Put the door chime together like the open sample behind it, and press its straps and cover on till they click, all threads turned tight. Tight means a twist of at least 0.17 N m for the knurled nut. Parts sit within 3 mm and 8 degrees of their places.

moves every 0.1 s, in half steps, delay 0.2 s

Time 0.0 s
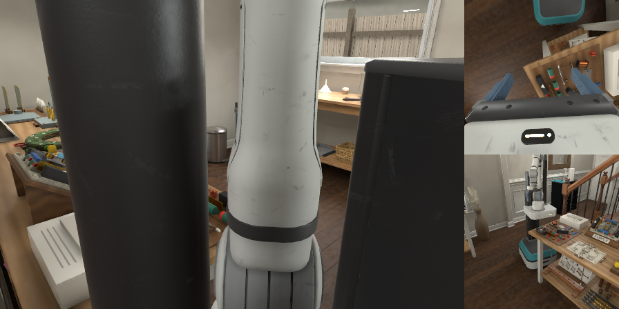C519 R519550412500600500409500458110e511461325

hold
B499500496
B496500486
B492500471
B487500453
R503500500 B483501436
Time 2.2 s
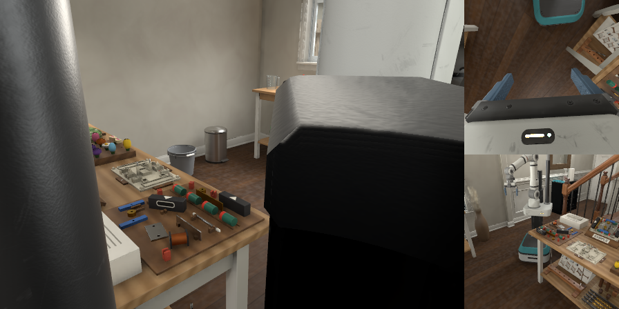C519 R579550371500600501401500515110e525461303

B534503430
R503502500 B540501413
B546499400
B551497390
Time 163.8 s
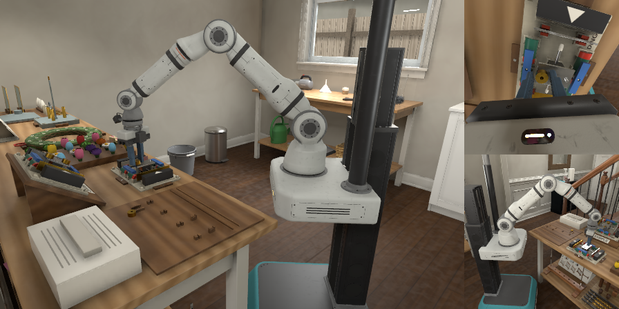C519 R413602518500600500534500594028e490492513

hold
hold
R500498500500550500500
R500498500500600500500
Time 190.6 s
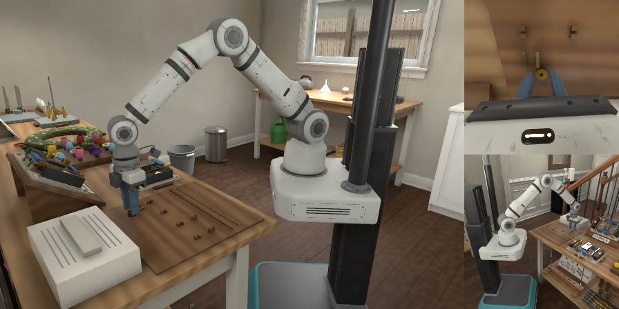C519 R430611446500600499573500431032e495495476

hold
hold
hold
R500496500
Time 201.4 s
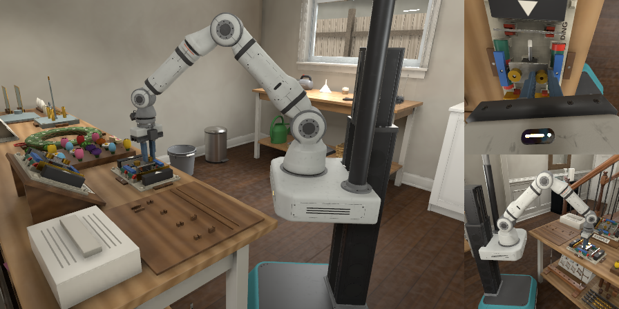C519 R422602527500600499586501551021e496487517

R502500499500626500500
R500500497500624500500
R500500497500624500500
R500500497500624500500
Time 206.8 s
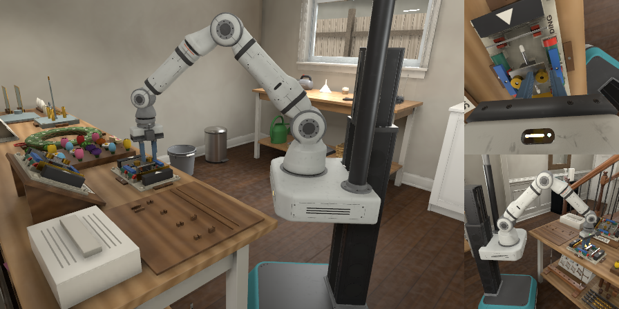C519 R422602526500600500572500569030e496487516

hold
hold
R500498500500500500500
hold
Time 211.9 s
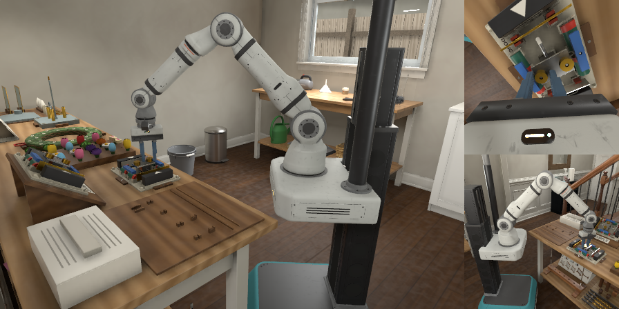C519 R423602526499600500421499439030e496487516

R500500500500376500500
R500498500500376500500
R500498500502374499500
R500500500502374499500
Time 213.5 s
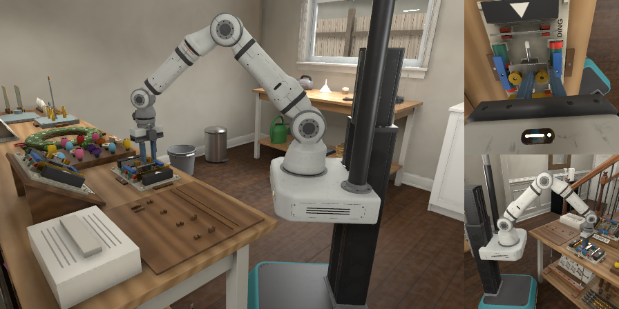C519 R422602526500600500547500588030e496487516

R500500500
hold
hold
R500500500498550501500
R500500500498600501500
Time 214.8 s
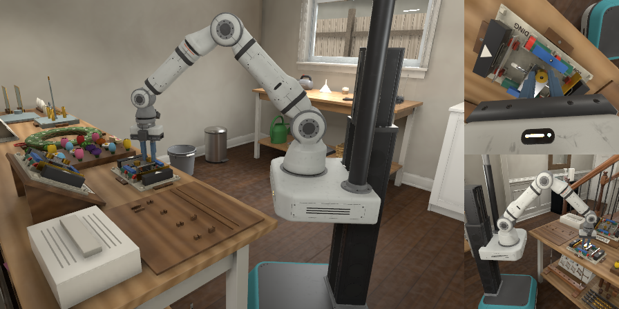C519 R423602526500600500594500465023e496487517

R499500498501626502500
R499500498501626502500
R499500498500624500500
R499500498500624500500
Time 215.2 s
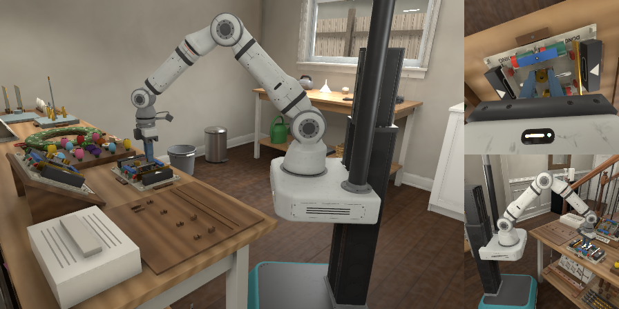C519 R423602526500600500531500405023e496487516

R499500498500626500500
R499500498500626500500
R499500498500624500500
R500500500500624500500
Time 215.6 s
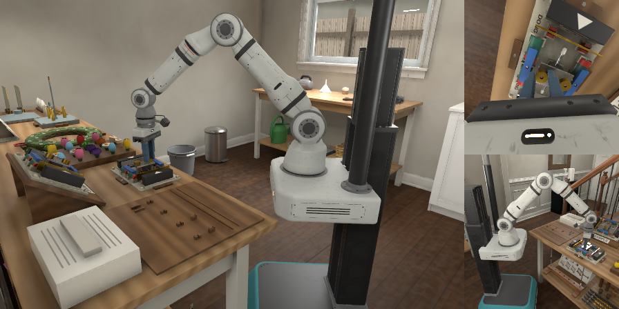C519 R423602526500600500445500417023e496487516

R500500500500626500500
R500500500500626500500
R500500500500626500500
R500500500500624500500
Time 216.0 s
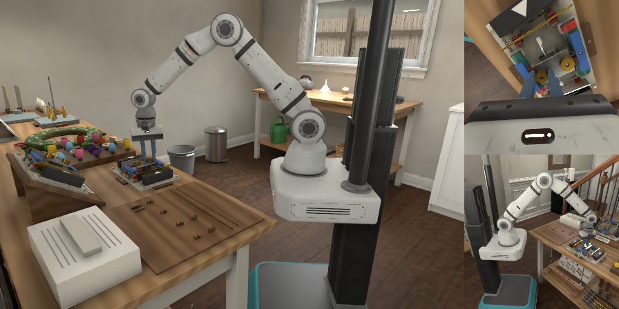C519 R423602526500600499400500491023e496487517

R500500500500624500500
R500500500500624500500
R500500500500626500500
R500500500502618499510
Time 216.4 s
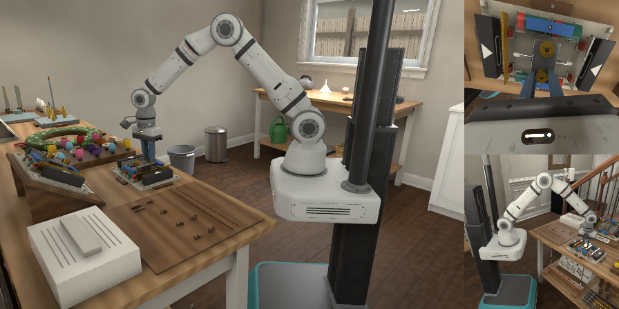C519 R422602526499600499431500572023e496487517

R500500500500576500507
R500500500500530500500
hold
hold
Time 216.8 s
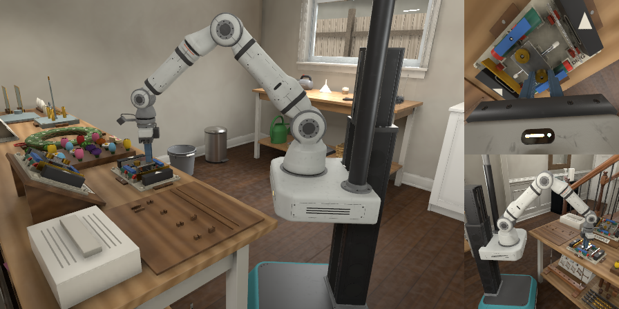C519 R422602526499600499491500600023e496487517

hold
hold
hold
R500500500500452500500
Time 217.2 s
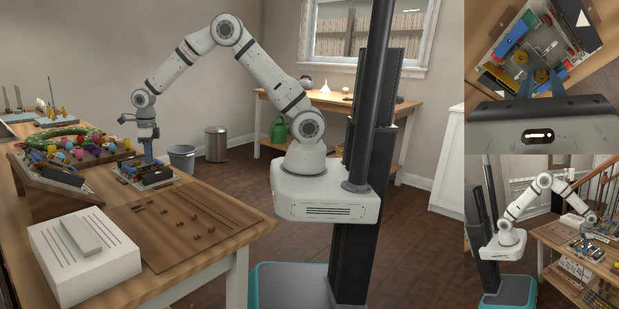C519 R422602526500600500491500600030e496487516

R500500500500406500500
R500500500500384500500
R500498500500382500500
R500498500500382500500
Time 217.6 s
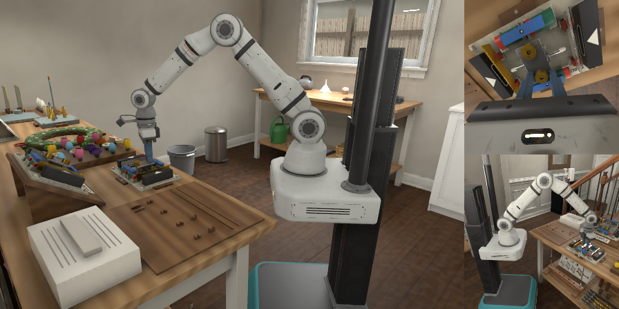C519 R422602526500600500442500581030e495487516

R502500499500382500500
R502500499500382500500
R500500500500380500500
R500498500500380500500
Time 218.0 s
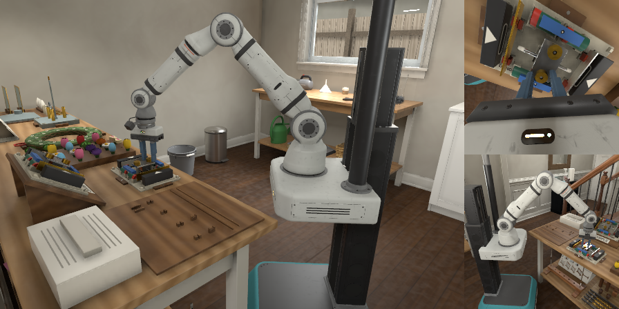C519 R422602526500600500401500510030e496487516

R501500502500382500500
R503500500500382500500
R500500500500382500500
R500498500500382500500
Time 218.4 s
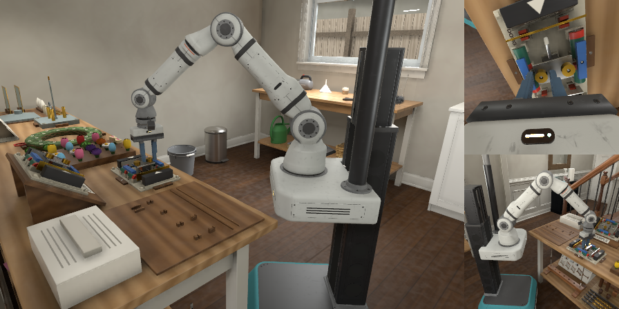C519 R423602526499600500427499432030e496487516

R500498500500382500500
R500498500500382500500
R500500500502382499500
R500500500502382499500
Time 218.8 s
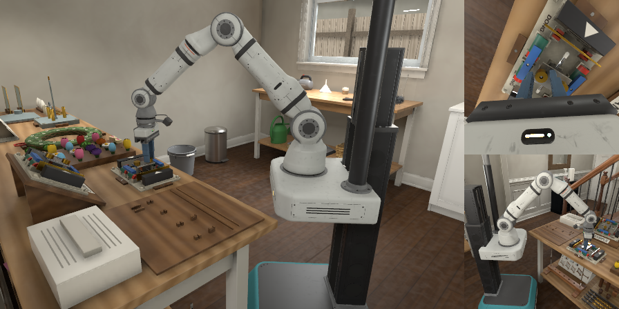C519 R422602526499600499503499400030e496487517

R500500500500390500470
R500498500500428500500
hold
hold
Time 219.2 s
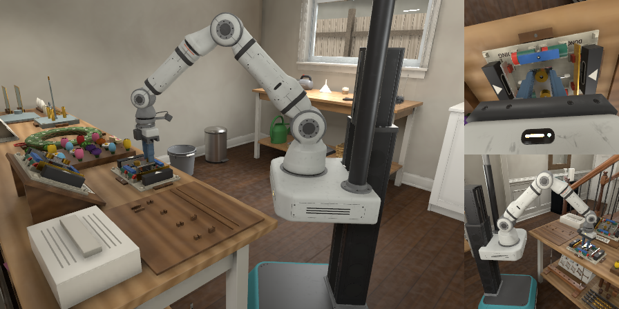C519 R422602526500600500568500427024e496487516

hold
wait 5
R500498500500546500500
R502498499500592500500
R502498499501616502500
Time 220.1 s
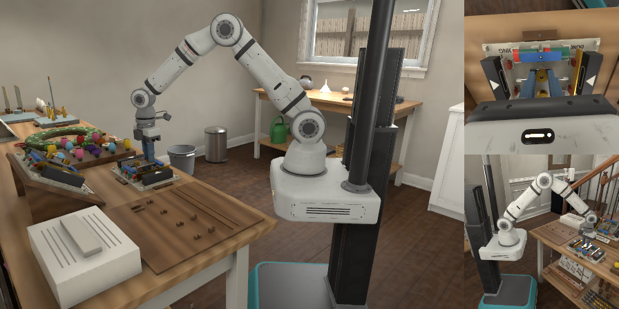C519 R422602526500600500561500421023e496487516

R502498499501618502500
R502498499500618500500
R500498500498616501500
R500498500498616501500
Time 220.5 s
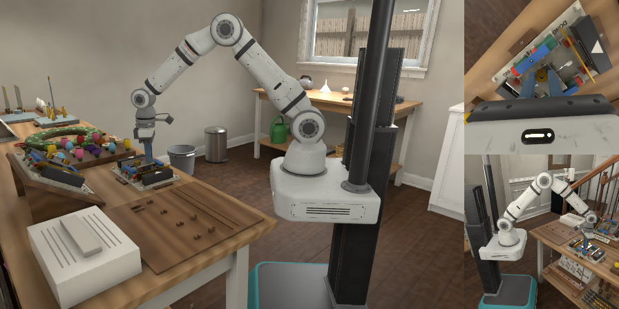C519 R422602526500600500493500400023e496487516

R502498499500618500500
R500498500500618500500
R500498500500618500500
R499498498500618500500
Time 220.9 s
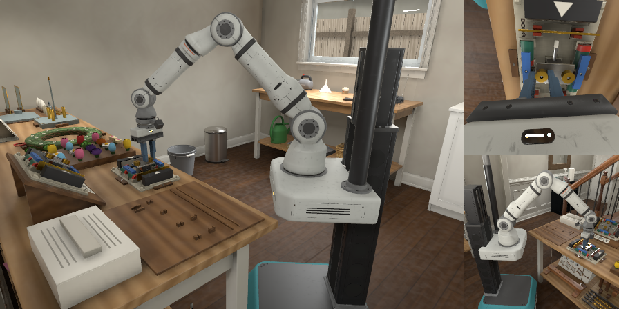C519 R423602526500600500421500439023e496487516

R499498498500618500500
R499498498500618500500
R500498500500610500500
R500498500498570501500
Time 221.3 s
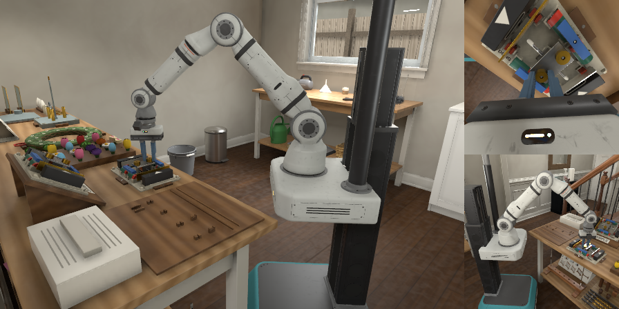C519 R423602526500600500402500519022e496487516

R500498500498528501500
hold
hold
R498498501500532500500
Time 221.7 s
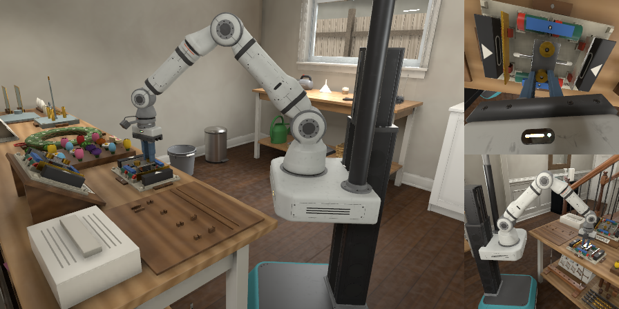C519 R423602526500600499417500556022e496487517

R498498501500556500500
R498498501500546500500
hold
hold
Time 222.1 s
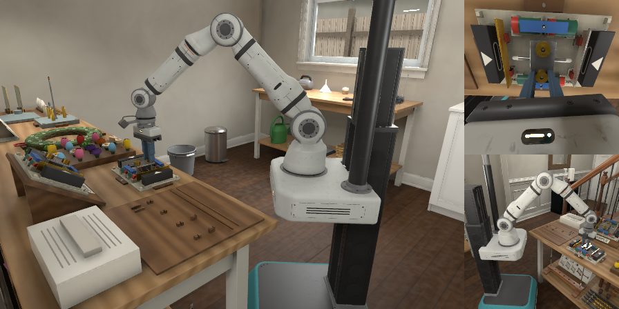C519 R422602526500600499432501574023e496487517

hold
R500498500501502502510
R500498500501502502505
hold
hold
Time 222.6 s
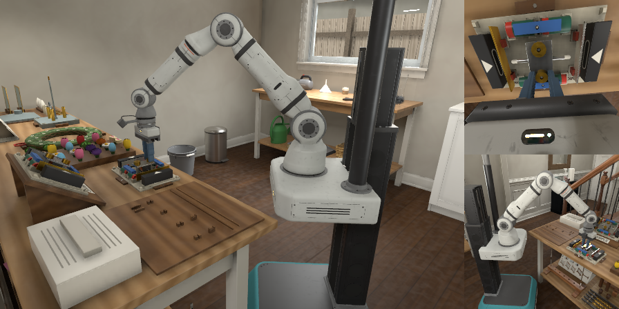C519 R422602526499600499435500576024e496487517

R500494500
R500478500
R501458492500496500500
R500438473500490500500
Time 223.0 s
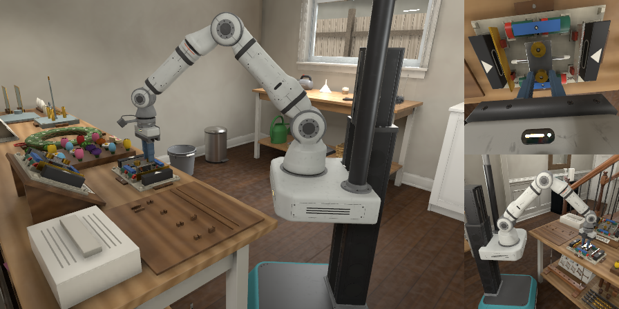C519 R422601526499600499435500576028e497486516

R497440442500480500517
R497462405502468499500
R497486381502458499500
R495496369500452500500
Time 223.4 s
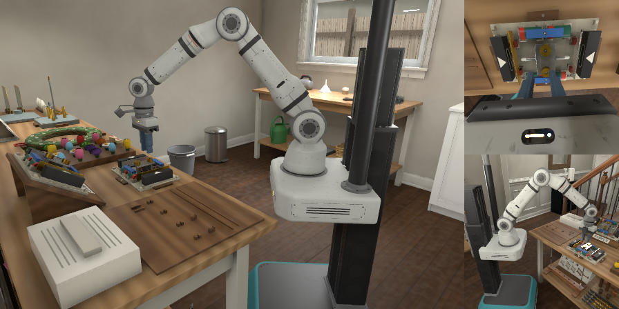C519 R422590518499600499428500569036e501482511

R495498366499450498500
R494500365499450498500
R494500365497452500500
R495500364498452501500
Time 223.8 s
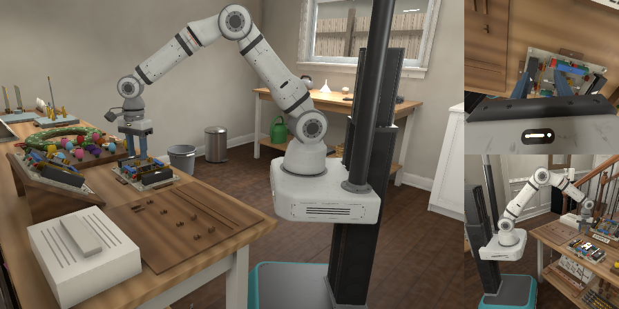C519 R421589491500600500409500541045e500484498

R495500364498452501500
R494500365500450500500
R492500366499452498500
R494500365497452500500
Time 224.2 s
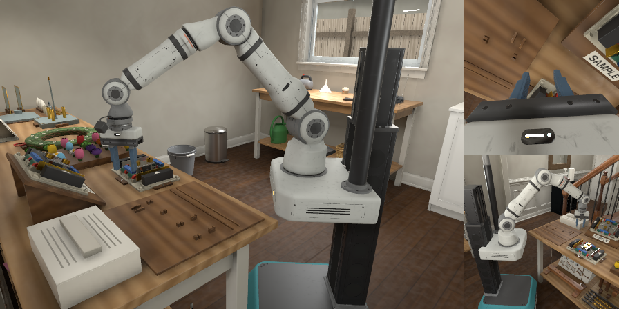C519 R419589459500600500400500502045e498488485

R495500364498452501500
R497500365498450501500
R494500365498452501500
R492502366498452501500
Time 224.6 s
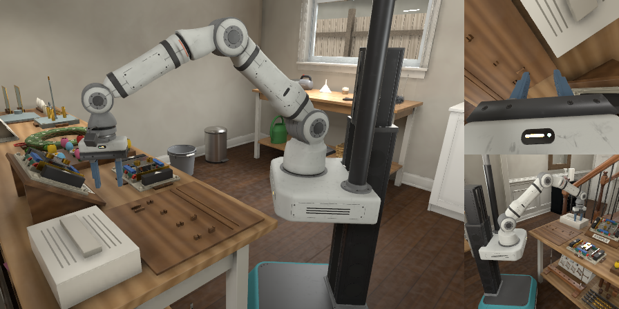C519 R418589434500600500404500471045e495497471

R495502375498454501500
R496504392498460501500
R497510423498472501500
R497522457498486501500
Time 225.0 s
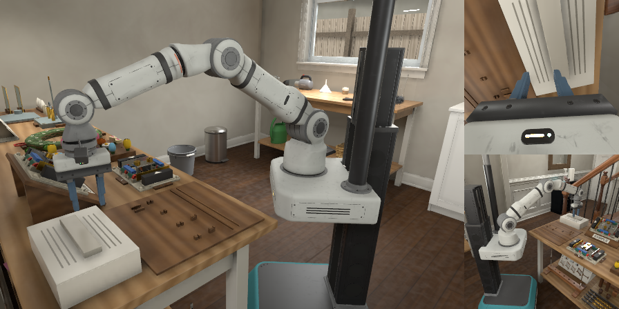C519 R416589407500600499419499441045e491512457

R500522484498494501500
R500512494
R502502499
hold
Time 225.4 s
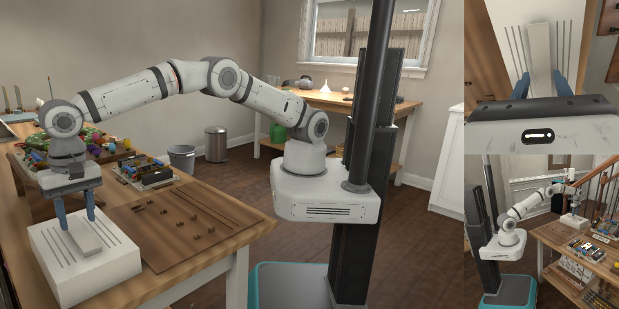C519 R416593399499600498426498433045e490518454

hold
hold
R500506500
R499514498
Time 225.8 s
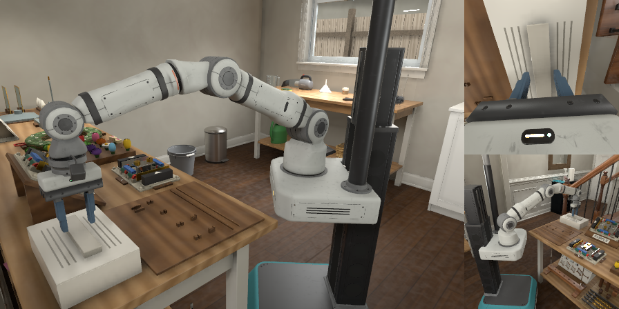C519 R416593399499600498426498433045e490517454

R499522498
R500524500
R500522500
R500516500500500500460
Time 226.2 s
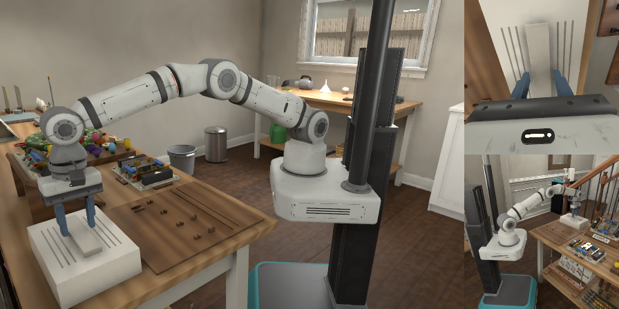C519 R416597399499600498426498433045e490519453

R500510500500500500460
R500504500500500500460
R500500500
R500498500500500500464
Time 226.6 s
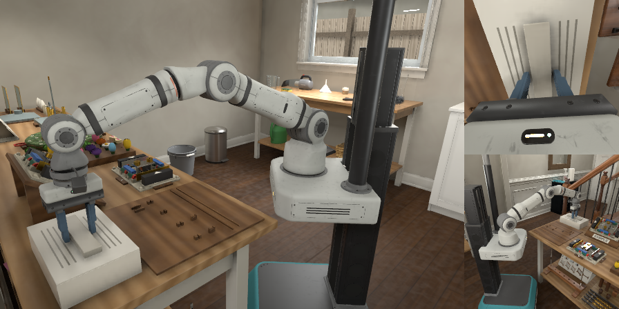C519 R416599399499600498426498433036e489520453

hold
R500496500
R500480500
R500460500
R501426502
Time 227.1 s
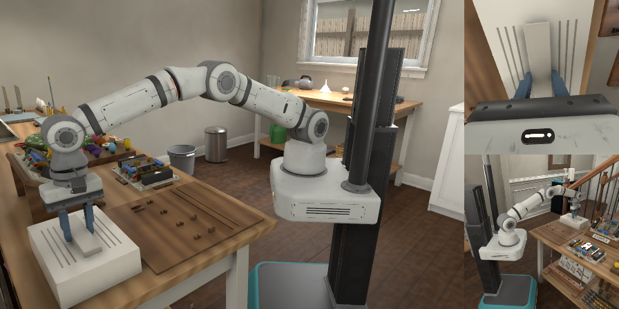C519 R416598399499600498426498433035e490520453

R504406505
R513414515
R527446535
R547474563
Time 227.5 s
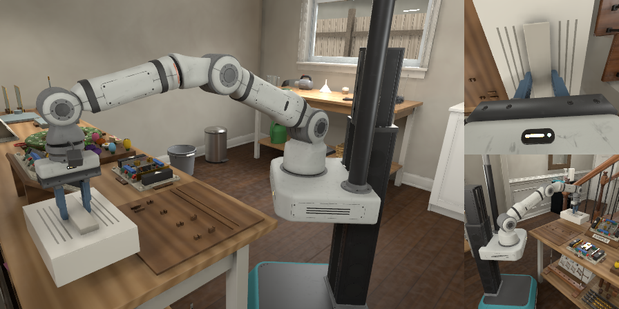C519 R417582400499600498426498433035e492513455

R565488590
R580494608500500497500
R586498614
R588500617503502497500
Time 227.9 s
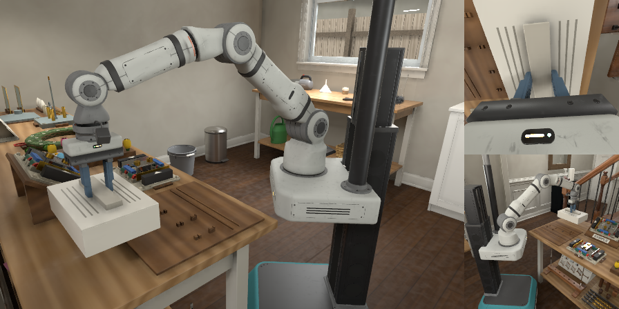C519 R431579420499600498426498433035e503492467

R587498618
R578498623
R565498629
R542500636
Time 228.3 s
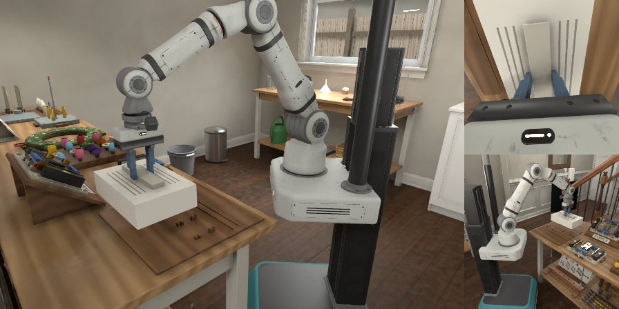C519 R449579445499600498425498434035e518475482

R519500640
R484500641
R458498637
R436500630
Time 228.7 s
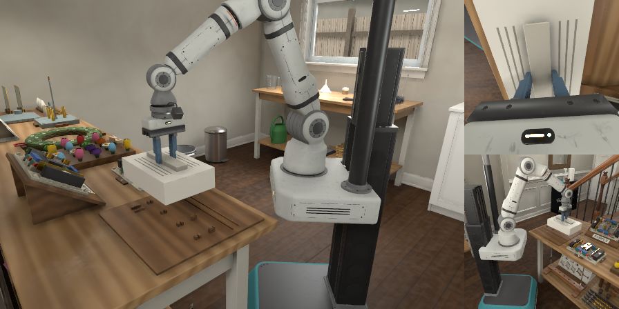C519 R452579470499600498425498434035e525469495

R422500624503502500500
R414500620
R411500620
R414500620
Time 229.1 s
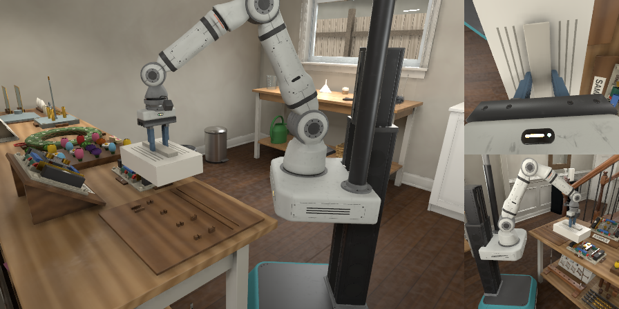C519 R437579495500600499425499434035e517472503

R417502615
R433512593
R451524566
R472534535
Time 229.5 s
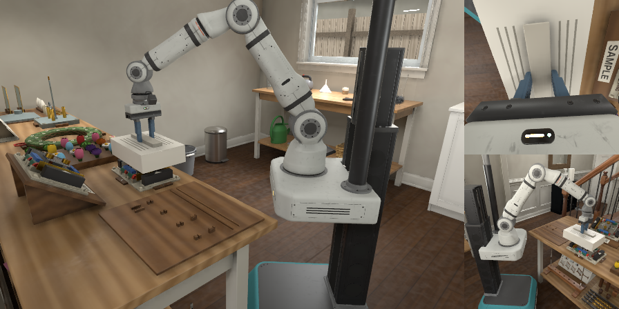C519 R421580518500600499425499434035e505480512

R489538512
R497526500
hold
hold
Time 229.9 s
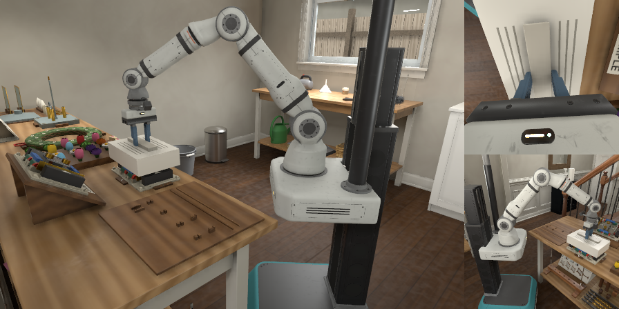C519 R418586522500600500425499434035e499484514

hold
R500504500500502500500
R500510500
R500520500
R500528500
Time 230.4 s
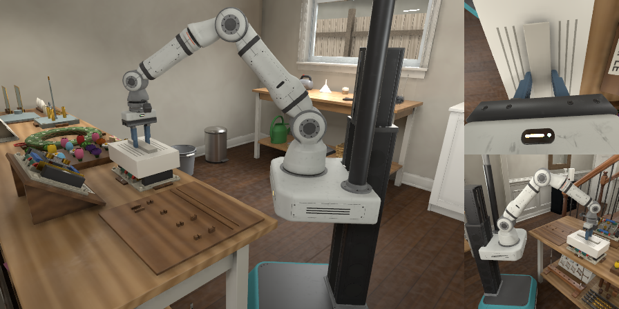C519 R418588522499600500424499435035e499484514

R500532500
R500532500
R500524500
R500518500
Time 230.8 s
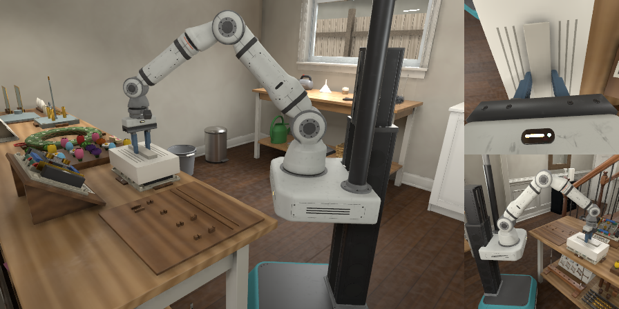C519 R418594522500600500424499435035e496486514

R500514500
R502514499
R500516500
R500526500
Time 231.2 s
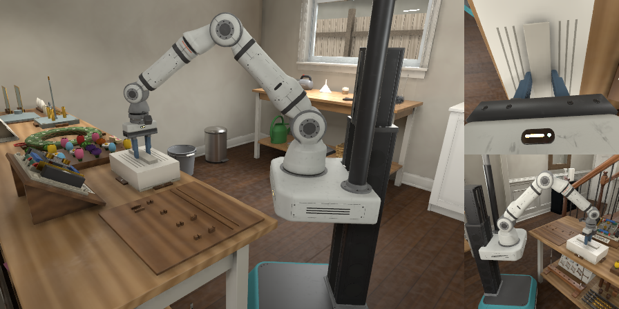C519 R418597522499600499424498435035e495487514

R500532500
R499538498
R499540498
hold
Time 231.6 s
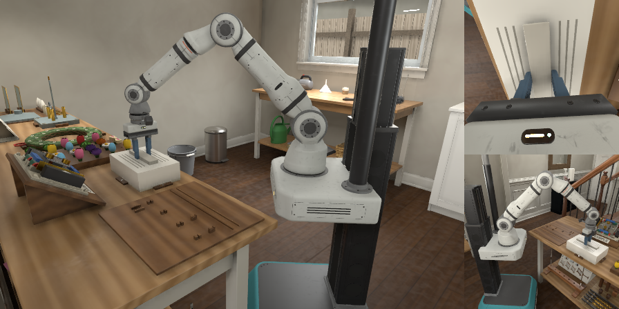C519 R418598522499600500424499435035e494488514

hold
hold
R499524498
R499510498
R499502498
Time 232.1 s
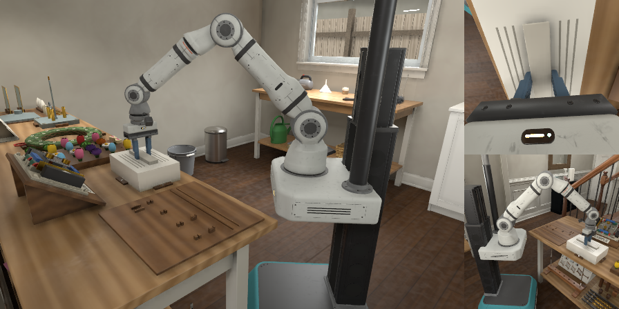C519 R418598522499600500424499435035e495488514

R499494498
hold
hold
R499494498499500498513
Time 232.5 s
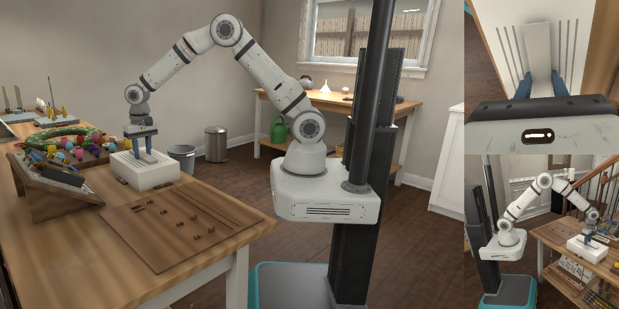C519 R418598522499600500424499435035e495487514

hold
hold
hold
R500498500499500498540
